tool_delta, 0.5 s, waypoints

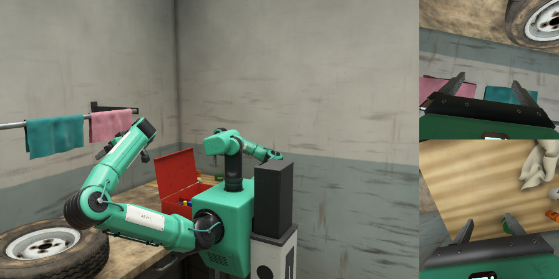R 62 530 2015, 0 100 -4, -84 2 54, 74. L -392 272 1253, -73 50 46, -53 0 -85, 110. Base. Camera 656, 0 17 98, 100 2 0

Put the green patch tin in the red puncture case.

R421563521499496500500 L500500500 B500499500
